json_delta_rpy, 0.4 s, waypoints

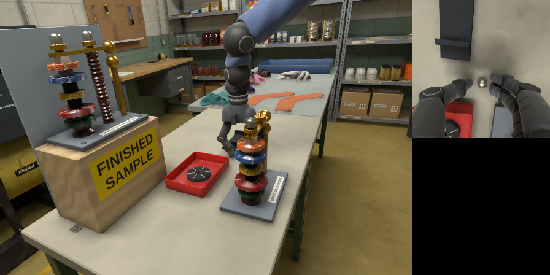R 539 -726 902, -1 -1 -100, -93 36 0, 34, tips 0 -29 176, 15 28 178, -15 27 178. Base. Camera 560 31 1306, 11 -91 -41, -99 -8 -8

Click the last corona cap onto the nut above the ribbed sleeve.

{"arm": {"position": {"x": 0.1, "y": 0.1, "z": -0.9}, "rotation": {"roll": 0.0, "pitch": -0.1, "yaw": 0.0}, "grip": 0.17, "thumb": {"thumb_x": 0.0, "thumb_y": 4.0, "thumb_z": 0.0}, "index": {"index_x": 0.0, "index_y": -5.0, "index_z": 0.0}, "middle": {"middle_x": 0.0, "middle_y": -5.1, "middle_z": 0.0}}}
